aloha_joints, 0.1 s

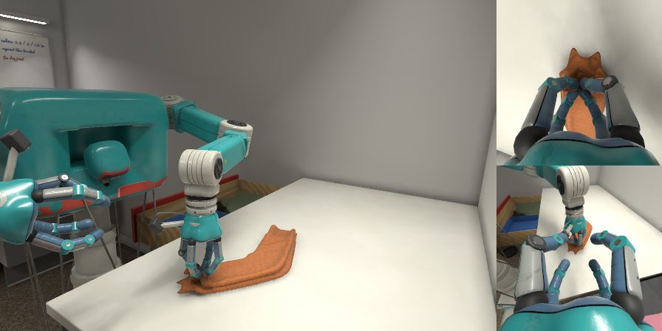R joints 30 63 -16 105 -51 58 -104, 463 -224 1008, 18 94 -28, 66 -33 -67, 50, tips 0 -32 123, 31 0 123, 0 31 123, -31 0 124. L joints 82 13 -71 68 78 -84 85, 490 -30 833, 3 -5 -100, -96 -26 -1, 7, tips 0 11 120, 9 0 120, 0 -10 120, -8 0 119. Torso joints 394. Base. Camera 899 -435 1177, -58 79 -21, 81 59 2
[1.427, 0.228, -1.248, 1.180, 1.364, -1.465, 1.476, 0.06, 0.000, 0.011, 0.120, 0.009, 0.000, 0.120, 0.000, -0.010, 0.120, -0.008, 0.000, 0.119, 0.515, 1.097, -0.287, 1.828, -0.898, 1.010, -1.816, 0.39, 0.000, -0.032, 0.123, 0.031, 0.000, 0.123, 0.000, 0.031, 0.123, -0.031, 0.000, 0.124, 0.394, 0.000, 0.000, 0.000]

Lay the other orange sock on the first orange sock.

[1.428, 0.223, -1.248, 1.173, 1.365, -1.467, 1.475, 0.00, 0.000, 0.002, 0.115, -0.006, 0.000, 0.111, 0.000, 0.005, 0.111, 0.005, 0.000, 0.111, 0.515, 1.097, -0.287, 1.828, -0.898, 1.011, -1.817, 0.39, 0.000, -0.032, 0.123, 0.031, 0.000, 0.123, 0.000, 0.031, 0.123, -0.031, 0.000, 0.123, 0.394, 0.000, 0.000, 0.000]
